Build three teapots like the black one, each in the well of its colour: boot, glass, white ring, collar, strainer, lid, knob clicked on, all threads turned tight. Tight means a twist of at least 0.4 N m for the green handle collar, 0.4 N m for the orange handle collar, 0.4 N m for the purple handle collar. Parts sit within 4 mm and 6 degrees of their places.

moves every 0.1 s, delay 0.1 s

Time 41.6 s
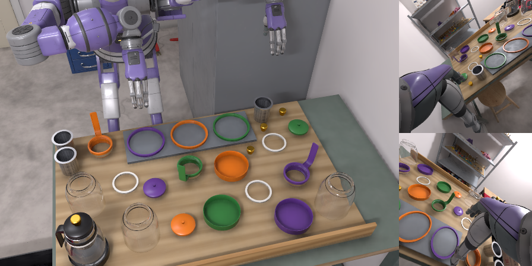C548 R455723495500600500517500401096t515488623i521606624m504606625r487607622e380677492 L563728566500600500483500599096t515512623i521394624m504394625r487393622e523654537

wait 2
L501499501501499500500
L503498503503497500500
L506496505504495500500e498506493
L508494506505492500500e498508492
L509492507507490499500e496509490
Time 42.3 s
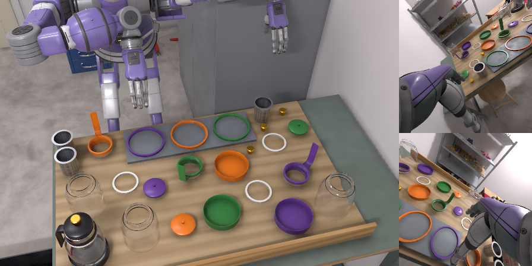C548 R455723495500600500517500401096t515488623i521606624m504606625r487607622e380677492 L564727568500600504479496598096t515512623i521394624m504394625r487393622e523655536

L511490508509489498500e495513487
L513487508510487498500e495516486
L515484507510485497500e494517485
L516482505510483495500e492519484
L517479502510482493500e492523484
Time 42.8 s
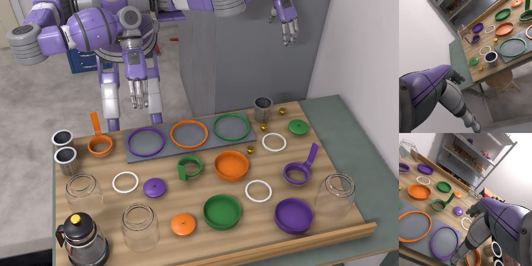C548 R455723495500600500517500401096t515488623i521606624m504606625r487607622e380677492 L571720573500598522454481587096t515512623i521394624m504394625r487393622e520662529

L517476498510482491500e490527482
L517474492509482489500e489529483
L518472485508481487500e488534482
L517472477506482486500e487539484
L514473469504484484500e485540486
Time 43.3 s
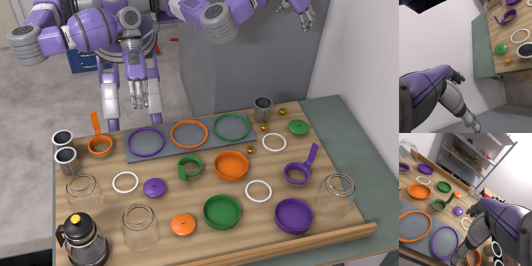C548 R455723495500600500517500401096t515488623i521606624m504606625r487607622e380677492 L581705569508592539423481561096t515512623i521394624m504394625r487393622e514678520

L512475459503486482500e481543487
L509479450501489480500e481547491
L505485441498492480500e481549495
L500493432495495481500e479550499
L492502423493499482500e477552503
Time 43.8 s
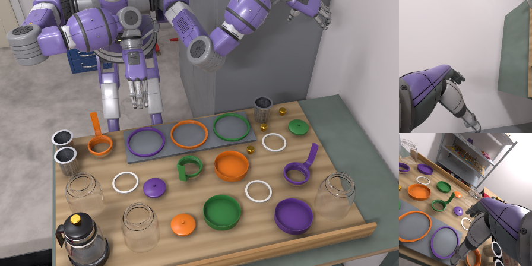C548 R455723495500600500517500401096t515488623i521606624m504606625r487607622e380677492 L587693543530584544410510542096t515512623i521394624m504394625r487393622e505702514

L483511415490503483500e476553508
L471516403486510484500e475553513
L458509398483519485500e480545516
L447490403483528487500e493529514
L441469414487534488500e508510508
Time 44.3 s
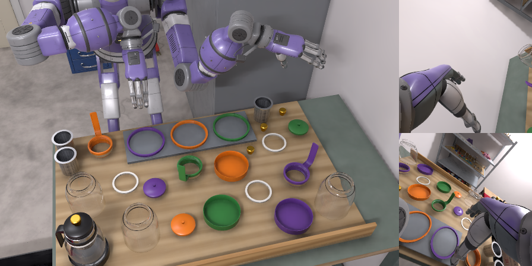C548 R455723495500600500517500401096t515488623i521606624m504606625r487607622e380677492 L573697491560578516427546551096t515512623i521394624m504394625r487393622e492729519

L440456425492537488500e519495503
L443456439497537489500e527486501
L447465449501535490500e530482502
L453478458504531492500e531481504
L457490464506529495500e532479506
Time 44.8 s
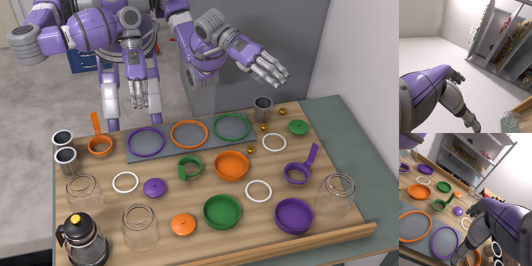C548 R455723495500600500517500401096t515488623i521606624m504606625r487607622e380677492 L542678453569565467482559578096t515512623i521394624m504394625r487393622e502727521

L464502471509525499500e531480507
L471510478511523502500e530479508
L477517486512520504500e529480511
L483521492514517505500e527480513
L488524498515514507500e525481513
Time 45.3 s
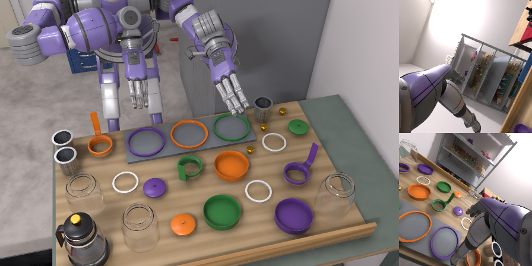C548 R455723495500600500517500401096t515488623i521606624m504606625r487607622e380677492 L523684440550574455517542589096t515512623i521394624m504394625r487393622e517717525

L493525503515512509500e524482514
L498525507514509509500e522483514
L501522511513507510500e519485514
L503521513513505511500e517486514
L504520515513504511500e516486514
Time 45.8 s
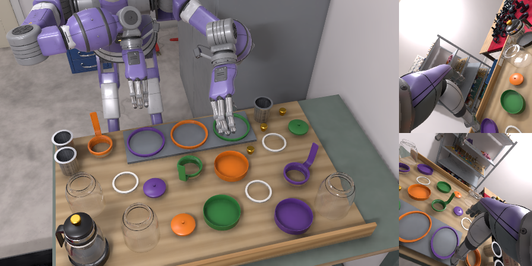C548 R455723495500600500517500401096t515488623i521606624m504606625r487607622e380677492 L519700443530591471528520594096t515512623i521394624m504394625r487393622e529708532

L505517515512502510500e514488513
L506515514511501510500e511490511
L506512514510500510500e510491511
L505510513508500509500e509493511
L505509512507500508500e507494508
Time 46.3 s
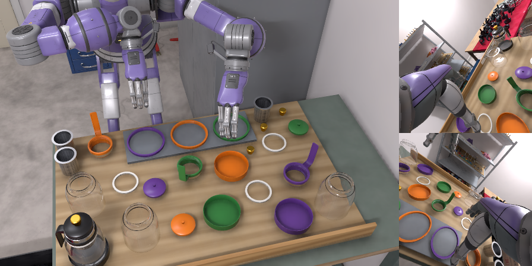C548 R455723495500600500517500401096t515488623i521606624m504606625r487607622e380677492 L521709451511599490528506596096t515512623i521394624m504394625r487393622e536702539

L504507511506499507500e506495508
L503505508504499505500e505496506
L503503506503499504500e504497505
L502502504502500503500e502498502
L501500502501500501500
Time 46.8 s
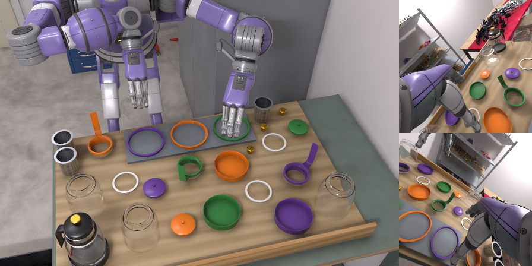C548 R455723495500600500517500401096t515488623i521606624m504606625r487607622e380677492 L522712456500600499527501596096t515512623i521394624m504394625r487393622e539700543

hold
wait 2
R500501501501500500500
R500503504502499500500
R500507507505497500500e497500499
R501511511508495500500e497501500
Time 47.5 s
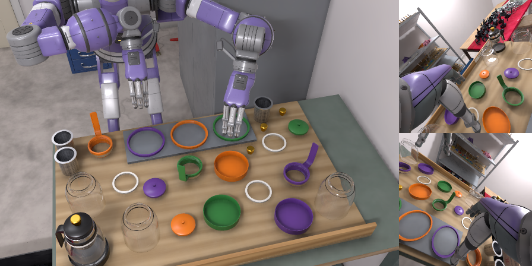C548 R455723496500600502517502402096t515488623i521606624m504606625r487607622e380678492 L522712457500600500527500596096t515512623i521394624m504394625r487393622e540699544

R501513517511494500500e495504499
R501515522515494499500e493504499
R500517527518493498500e490505499
R500518531521493497500e490509499 L500501500
R501516535524495495500e488510499
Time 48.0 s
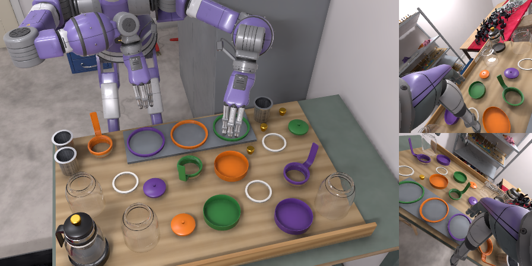C548 R456731507500597525528524407096t515488623i521606624m504606625r487607622e377679492 L522712457500600500527500596096t515512623i521394624m504394625r487393622e539699544

R502512538528498493500e485512499
R504506540532502491500e485513500
R508498537535508489500e483513501
R513489531538514488500e482514502
R519480522540520488500e482515502
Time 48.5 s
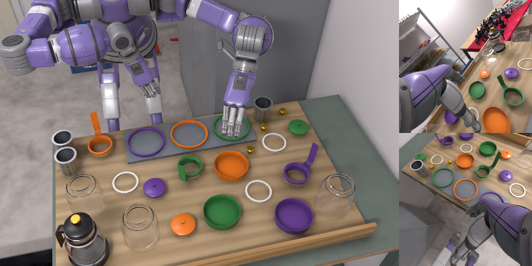C548 R458735530513568572535564432096t515488623i521606624m504606625r487607622e370686492 L522712457500600500527500596096t515512623i521394624m504394625r487393622e539699544

R524471511542527489500e481514502
R527463498544531490500e482512503
R528457487544533490500e483509503
R528453477545534491500e487505503
R523453471544533492500e490502503
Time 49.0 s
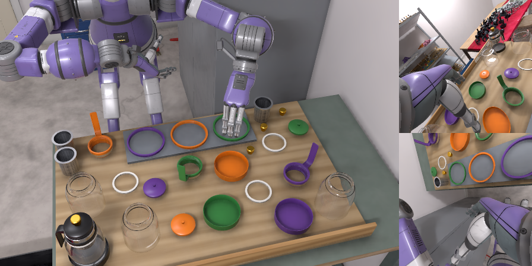C548 R473715534562496578531593481096t515488623i521606624m504606625r487607622e361692493 L522712457500600500527500596096t515512623i521394624m504394625r487393622e540700544

R519452466543531491500e492498502
R513456462543530491500
R507460458544529491500
R500467456544527491500
R494475451545527490500
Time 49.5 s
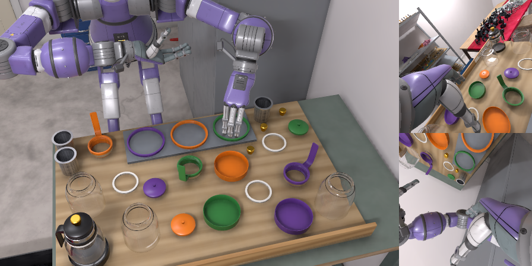C548 R483688511584445505550580534096t515488623i521606624m504606625r487607622e357690494 L522712457500600500527500596096t515512623i521394624m504394625r487393622e540700544

R488483446545528490500e495495501
R481492442547529489500e495493501
R473500439549531487500e495495501
R465509436552533485500e497497502
R462517442551532484500e496501501
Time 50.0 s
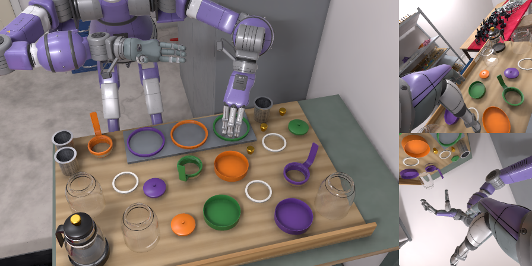C548 R473681478551467421586525545096t515488623i521606624m504606625r487607622e355687495 L522712457500600500527500596096t515512623i521394624m504394625r487393622e540700543

R460522448550532483500e497502501
R462525460546529484500
R464523470543527484500
R468525481540524485500
R472521489536522485500
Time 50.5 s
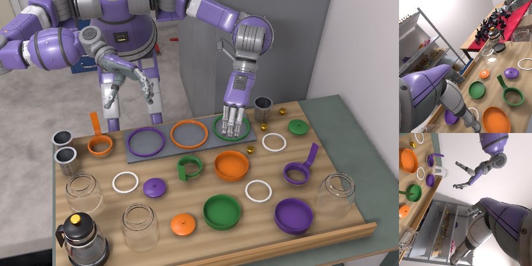C548 R450697452500545410596476489096t515488623i521606624m504606625r487607622e353689496 L522712457500600500527500596096t515512623i521394624m504394625r487393622e540699544

R475520495535521486500
R479517500531519488500
R482514504529517490500
R484511507526515491500
R487508508523513492500
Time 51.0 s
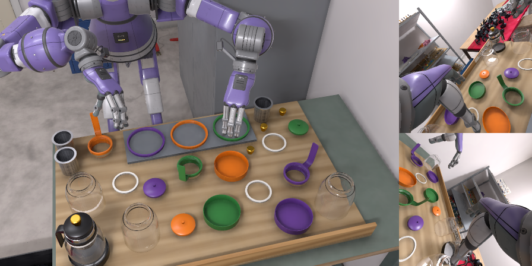C548 R437709452491590457576478439096t515488623i521606624m504606625r487607622e351692496 L522712457500600500527500596096t515512623i521394624m504394625r487393622e540699544

R490506508520511493500
R492504508517509495500
R493503508513507496500
R495502506510506497500
R497501504507504498500
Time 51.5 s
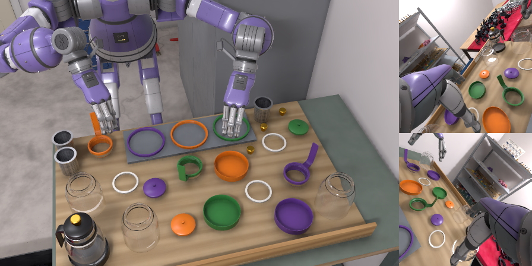C548 R432712457497600491561494421096t515488623i521606624m504606625r487607622e349693497 L522712457500600500527500596096t515512623i521394624m504394625r487393622e540699544

R499500502504502499500
R499500501
hold
R500500500
hold
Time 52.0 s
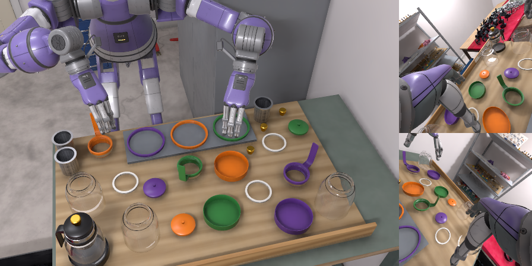C548 R431712459500600500556500417096t515488623i521606624m504606625r487607622e349693497 L522712457500600500527500596096t515512623i521394624m504394625r487393622e540699544

hold
B503504495
B507512486
B512520477
B516525471
B519529466
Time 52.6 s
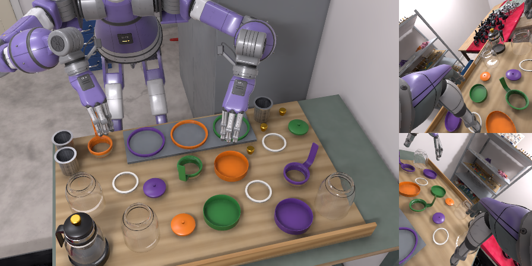C548 R430712457500600500553499415096t515488623i521606624m504606625r487607622e351693498 L522712451500600500531500595096t515512623i521394624m504394625r487393622e542699537

B519531464
B518529466
B516526470
B513520476
B508512485
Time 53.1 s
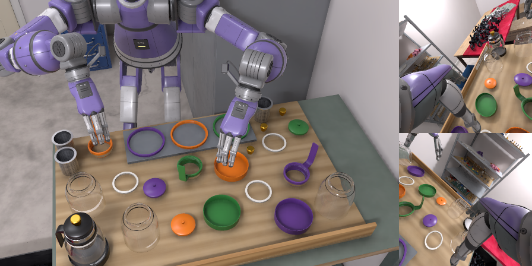C548 R430712449500600500541500409096t515488623i521606624m504606625r487607622e356693500 L520713431500600500543500590096t515512623i521394624m504394625r487393622e551699515

B503505493
hold
hold
hold
hold
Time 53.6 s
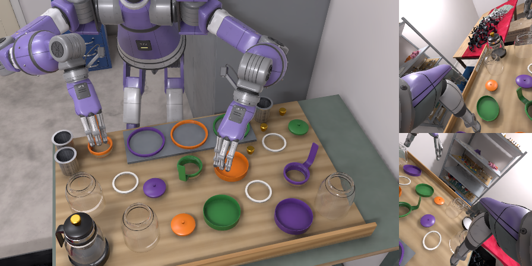C548 R429712448500600500539500408096t515488623i521606624m504606625r487607622e357693501 L519712428500600500545500589096t515512623i521394624m504394625r487393622e552699510

hold
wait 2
Lt500503499i500496498m500498499
Lt500511495i500488494m500492496r500495498
Lt500518489i500482489m500488492r500489494
Lt500519487i500479484m500481487r500481487
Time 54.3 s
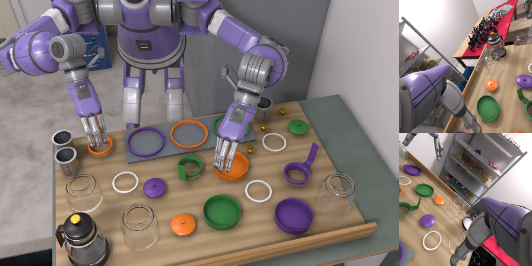C548 R429712448500600500539500408096t515488623i521606624m504606625r487607622e357693501 L519712428500600500545500589096t515520620i521389622m504389623r487390620e552699510

Lt502513489i500484487m500487490
Lt502507493i500492491m500490492r500492493
Li500497496m500495495r500494494
Lt497501498m500497497
L501501500t498497502i500504504m500503503r500503503
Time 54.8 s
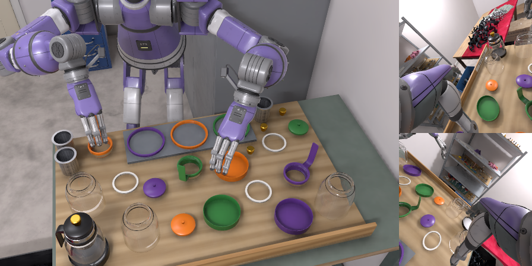C548 R429712448500600500539500408096t515488623i521606624m504606625r487607622e357693501 L519712428500600500545500589096t517536607i521370607m504370609r487371606e552699510

L508507498500498500500t499492507i500510508m500510508r500511509
L516514496500495500500t500489509i500512509m500512509r500511509
L524522494500492500500t500490508i500506505m500505504r500505504
L531528492499489500500t500495504m500501501r500502502
L535532491499486500500t500496502i500505502m500503501
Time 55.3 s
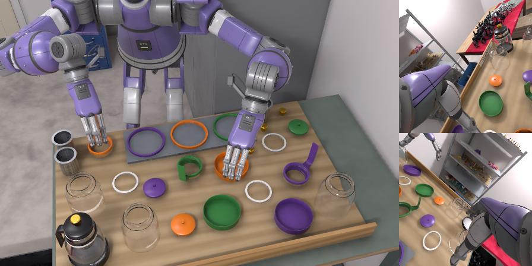C548 R429712448500600500539500408096t515488623i521606624m504606625r487607622e357693501 L525718426500600500539500592096t515526615i521381616m504381617r487381614e554701512

L535532491499485501500t500506496i500502501m500502501
L535532491499485500500t500501499m500502502
L536532491499484500500t500491503i500505502m500502501
L535531491499484500500t501471510i500517506m500508502
L535532491499484500500t500501500i500499500m500499500
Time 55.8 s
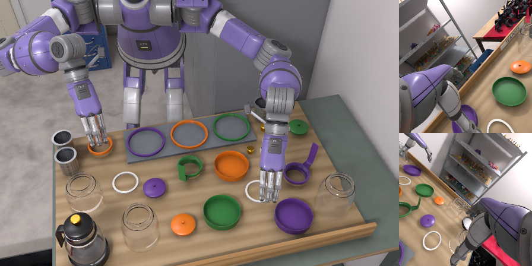C548 R429712448500600500539500408096t515488623i521606624m504606625r487607622e357693501 L546737421499600498509502600096t515519618i521387619m504384619r487382615e557707517

L535533491499485499500
L534532491499486499500m500496499
L532533491499487499500
L527532493499490500500
L517528495500493500500
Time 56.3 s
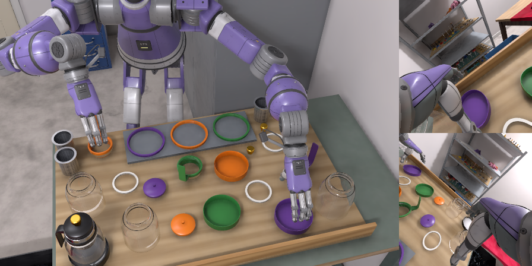C548 R429712448500600500539500408096t515488623i521606624m504606625r487607622e357693501 L563753416500600497484503599096t515523617i521384618m504383618r487382615e554712516

L509522497500496499500e495503496
L503512499
hold
hold
hold
L500511500
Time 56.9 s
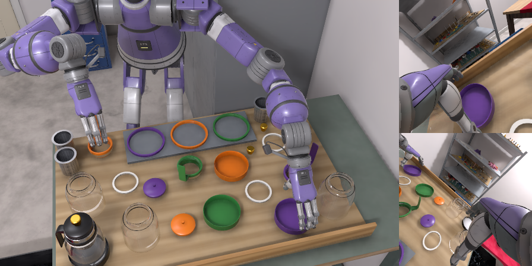C548 R429712448500600500539500408096t515488623i521606624m504606625r487607622e357693501 L569763415501600497477503597096t515524617i521384618m504383618r487382615e552714514

L500521500499499500500
L499522499
L500517499
L500509500
L500503500
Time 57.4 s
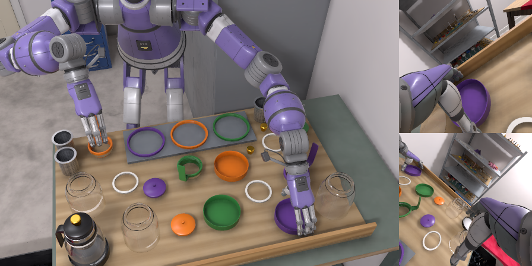C548 R429712448500600500539500408096t515488623i521606624m504606625r487607622e357693501 L568771415501600496476504597096t515524617i521384618m504383618r487382615e550717513

hold
hold
Lt500498501i500503502m500502502r500504502
Lt500495503i500505503m500504503r500506504
Li500506503m500505503r500506503
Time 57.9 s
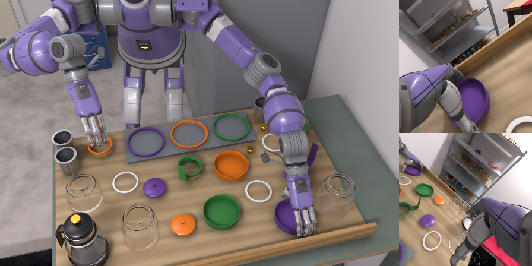C548 R429712448500600500539500408096t515488623i521606624m504606625r487607622e357693501 L569772415501600496476504597096t515523617i521385619m504384620r487384616e550717513

Li500505503m500505503r500506503
Lt500498501i500504503m500505503r500506503
Lt500497501i500504503m500505503
Lt500495503i500506503m500505502r500504501
Li500504501m500505501r500505500
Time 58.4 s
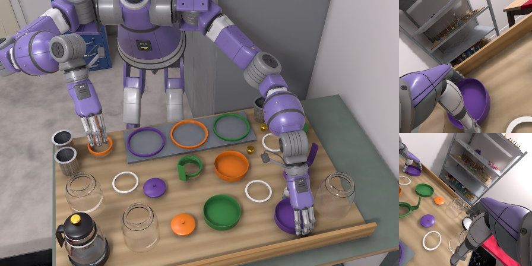C548 R429712448500600500539500408096t515488623i521606624m504606625r487607622e357693501 L568772415501600496476504597096t515517620i521392623m504392624r488393621e550717513

Lt500500499i500502501m500505501r500506500
Lt501492502i500503501m500501500r500503500
Lt500484504i500508502m500502500
Lt500477506i500512504m500504501r500502501
L500498500t499477505m500506501r500504501
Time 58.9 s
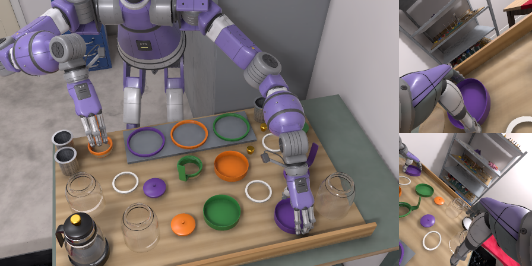C548 R429712448500600500539500408096t515488623i521606624m504606625r487607622e357693501 L568772415501600496476504597096t515516621i521394624m504394625r488398621e550717513

L500489500500501500500i499513504
L498477501500502500500m500507501
L491465506500505500500t500479504
L482461512500509500500
L472466519500513500500
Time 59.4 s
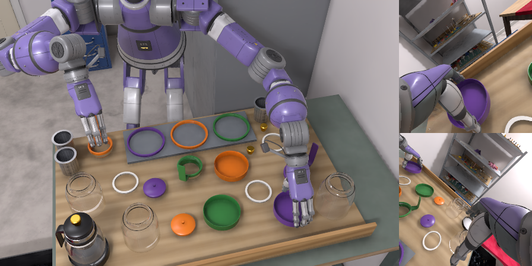C548 R429712448500600500539500408096t515488623i521606624m504606625r487607622e357693501 L566761417501600496482504598096t515515622i521394624m504394625r487398621e553715516

L463475524500517501500
L457484528501519501500t498479504m501507501
L456490529501519501500e514493520
L454493530500520501500e513492519
L454494530500521501500
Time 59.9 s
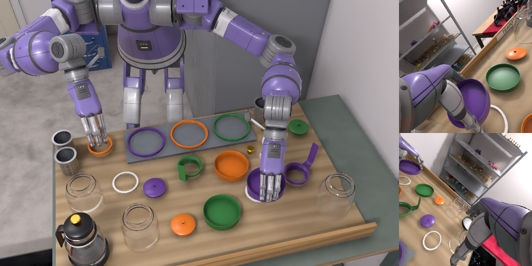C548 R429712448500600500539500408096t515488623i521606624m504606625r487607622e357693501 L544750430500600496514504599096t515515622i521394624m504394625r487398621e562711528

L455495529501522501500
L455494529501523501500
L454494530501523501500
L455494529501523501500
L454493529500524501500t497479504r501505501
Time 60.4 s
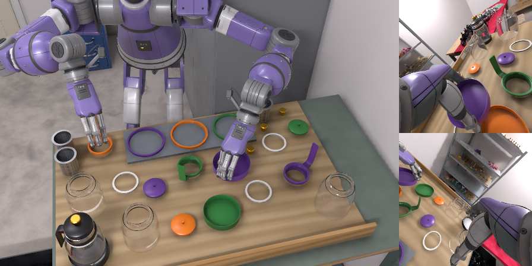C548 R429712448500600500539500408096t515488623i521606624m504606625r487607622e357693501 L520747447498600497553504585096t515515622i521394624m504394625r487398621e566709534

L455493529500523501500
L455494528501523500500
L454494529501524500500e493504488
L454494529500523501500e492504486
L455493529500522501500e489507483
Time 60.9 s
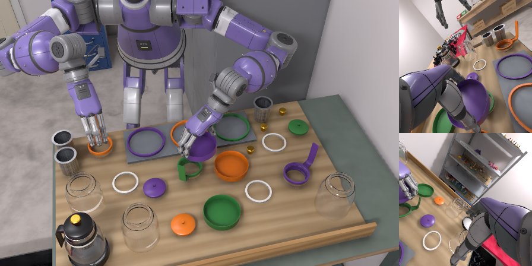C548 R429712448500600500539500408096t515488623i521606624m504606625r487607622e357693501 L495743462497600498584503554096t514515622i521394624m504394625r487398621e564710531

L456494529501521500500e486510480
L456496528501521500500t499480504e483510478
L455501528501520501500e481511478
L456505528500519501500
L458514527500518500500
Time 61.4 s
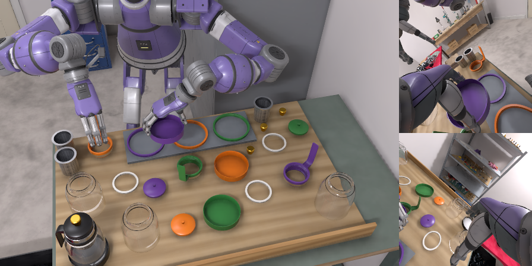C548 R429712448500600500539500408096t515488623i521606624m504606625r487607622e357693501 L471742478496600500598504517096t514515622i521394624m504394625r487398621e556715520

L461524525500517500500
L471534519500514501500
L480538513500511501500
L489536507501507500500t500480504r501505501
L496528503500504500500
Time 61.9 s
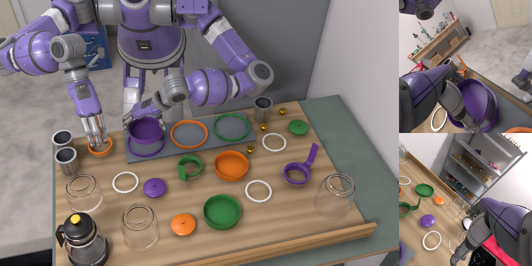C548 R429712448500600500539500408096t515488623i521606624m504606625r487607622e357693501 L454758489496600501599504490096t514515622i521394624m504394625r487398621e545726514

L499515501
hold
L500500500
hold
L500501500501500500500
L500504498503500500500
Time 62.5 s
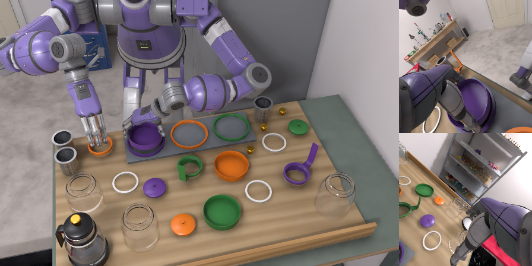C548 R429712448500600500539500408096t515488623i521606624m504606625r487607622e357693501 L454764489496600501599504488096t515515622i521394624m504394625r488398621e544730515

L499507497505500500500
L499509497504500499500
L499509499
L500508500
L500507500
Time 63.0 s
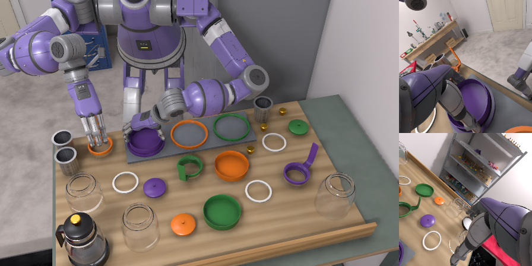C548 R429712448500600500539500408096t515488623i521606624m504606625r487607622e357693501 L453768489497600506599503488096t515515622i521394624m504394625r488398621e542731515

hold
L500502500
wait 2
Lt500490503i499506502m500503501r501502501
Lt500501500i500499500m500501500r500500501
Lm500499500r500499500
Lt501500500i500498499m500498499r500498500
Lt501500500i500497499m500497498r500497499
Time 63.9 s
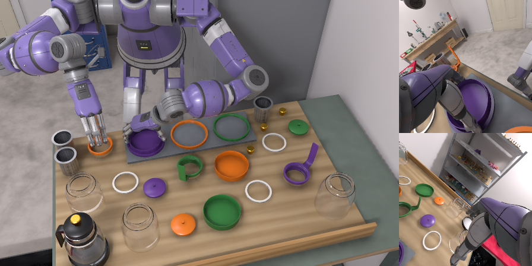C548 R429712448500600500539500408096t515488623i521606624m504606625r487607622e357693501 L453769489497600506599503488096t515518621i521393624m504393625r488397622e542732515

Lt500501500i500496498m500497498r500497500
Lt500506497i500488493m500492495r500490496
Lt499508494i500484488m500489493r500488494
Lt499505496i500487491m500493496
Lt500501498i500500498m500498499
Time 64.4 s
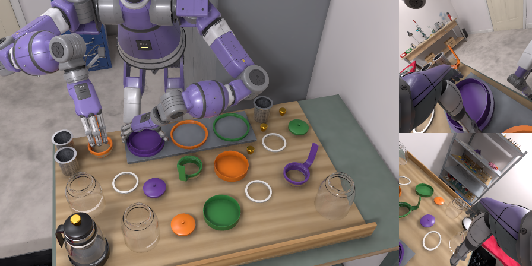C548 R429712448500600500539500408096t515488623i521606624m504606625r487607622e357693501 L453769489497600506599503488096t515524618i521382619m504384619r488386618e542732515

Lt500499501m500501501
Li500505503
L500494500t500499500r500500499
L500484499
L503474496500498500500
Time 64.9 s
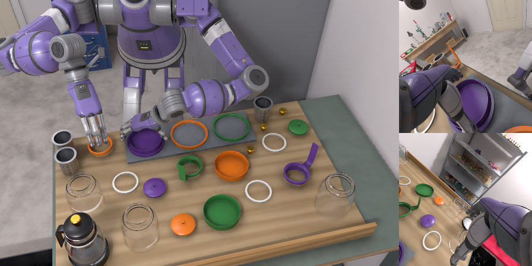C548 R429712448500600500539500408096t515488623i521606624m504606625r487607622e357693501 L453767489497600506599503488096t515524617i521383617m504382619r488383615e542731515

L508465491500496500500
L517467482500494500500
L525476473500492500500
L531487466499490500500
L534496463499489500500e514488506
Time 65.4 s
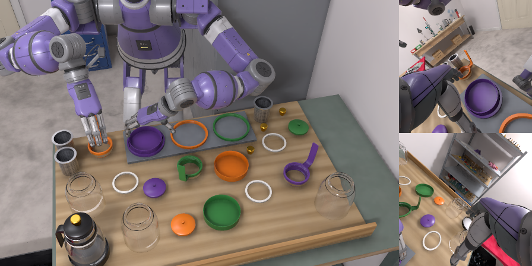C548 R429712448500600500539500408096t515488623i521606624m504606625r487607622e357693501 L462752479496600505600504499096t515524616i521383617m504382619r488382615e546724513

L534501463499489500500
L534504463499489500500
L534504463499488500500
L534505463499487499500
L533505463499487499500
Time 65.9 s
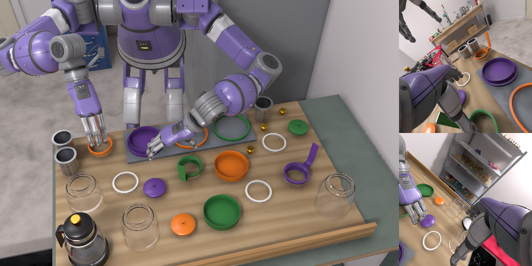C548 R429712448500600500539500408096t515488623i521606624m504606625r487607622e357693501 L479753460495600503598504519096t515524616i521383617m504382619r488382615e551720516

L533504463498487499500
L533504463498488499500
L533504464499489499500
L534504463499488499500
L533504463499489499500
